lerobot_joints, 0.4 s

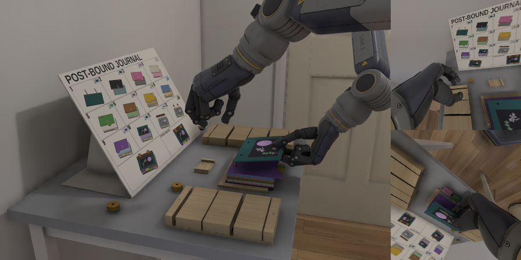R joints -1 86 -129 92 36 -66 -58, 522 -1 75, 98 0 -18, -18 0 -98, 0, tips 14 40 124, 23 53 125, 6 53 125, -10 43 56, -22 41 51. L joints 42 90 -97 85 62 -52 79, 630 161 191, 9 -33 -94, -95 -30 1, 26, tips 15 -26 124, 24 -67 125, 7 -67 126, -10 -41 66, -22 -39 60. Torso joints 597. Base. Camera 445 814 414, 30 -89 -34, -95 -31 -3
{"right_j1.pos": -1.2, "right_j2.pos": 86.3, "right_j3.pos": -128.9, "right_j4.pos": 91.5, "right_j5.pos": 36.4, "right_j6.pos": -66.4, "right_j7.pos": -57.8, "right_grip.pos": 0, "right_thumb_x.pos": 14.4, "right_thumb_y.pos": 40.2, "right_thumb_z.pos": 124.3, "right_index_x.pos": 23.2, "right_index_y.pos": 52.9, "right_index_z.pos": 125.5, "right_middle_x.pos": 5.9, "right_middle_y.pos": 53.1, "right_middle_z.pos": 124.9, "right_ring_x.pos": -9.9, "right_ring_y.pos": 42.9, "right_ring_z.pos": 55.9, "right_little_x.pos": -21.8, "right_little_y.pos": 41.3, "right_little_z.pos": 51.0, "left_j1.pos": 41.8, "left_j2.pos": 90.4, "left_j3.pos": -97.4, "left_j4.pos": 84.8, "left_j5.pos": 61.8, "left_j6.pos": -51.6, "left_j7.pos": 79.4, "left_grip.pos": 27, "left_thumb_x.pos": 14.6, "left_thumb_y.pos": -26.4, "left_thumb_z.pos": 124.2, "left_index_x.pos": 24.0, "left_index_y.pos": -67.4, "left_index_z.pos": 125.1, "left_middle_x.pos": 6.6, "left_middle_y.pos": -67.2, "left_middle_z.pos": 125.6, "left_ring_x.pos": -10.0, "left_ring_y.pos": -40.7, "left_ring_z.pos": 65.6, "left_little_x.pos": -21.6, "left_little_y.pos": -39.2, "left_little_z.pos": 59.7, "t1.pos": 597.0, "forward.pos": 0.0, "left.pos": 0.0, "turn_left.pos": 0.0}

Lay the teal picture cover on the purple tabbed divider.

{"right_j1.pos": 0.5, "right_j2.pos": 83.6, "right_j3.pos": -127.1, "right_j4.pos": 88.1, "right_j5.pos": 35.1, "right_j6.pos": -64.6, "right_j7.pos": -61.9, "right_grip.pos": 0, "right_thumb_x.pos": 15.8, "right_thumb_y.pos": 53.2, "right_thumb_z.pos": 119.8, "right_index_x.pos": 21.7, "right_index_y.pos": 45.8, "right_index_z.pos": 122.7, "right_middle_x.pos": 5.2, "right_middle_y.pos": 47.0, "right_middle_z.pos": 122.4, "right_ring_x.pos": -10.0, "right_ring_y.pos": 43.2, "right_ring_z.pos": 55.8, "right_little_x.pos": -21.1, "right_little_y.pos": 40.4, "right_little_z.pos": 51.8, "left_j1.pos": 41.7, "left_j2.pos": 90.1, "left_j3.pos": -97.7, "left_j4.pos": 84.8, "left_j5.pos": 61.3, "left_j6.pos": -51.3, "left_j7.pos": 79.7, "left_grip.pos": 27, "left_thumb_x.pos": 14.7, "left_thumb_y.pos": -26.2, "left_thumb_z.pos": 124.3, "left_index_x.pos": 24.0, "left_index_y.pos": -67.7, "left_index_z.pos": 125.1, "left_middle_x.pos": 6.6, "left_middle_y.pos": -67.3, "left_middle_z.pos": 125.6, "left_ring_x.pos": -10.0, "left_ring_y.pos": -40.7, "left_ring_z.pos": 65.7, "left_little_x.pos": -21.4, "left_little_y.pos": -39.3, "left_little_z.pos": 59.7, "t1.pos": 600.8, "forward.pos": 0.0, "left.pos": -0.1, "turn_left.pos": 0.0}
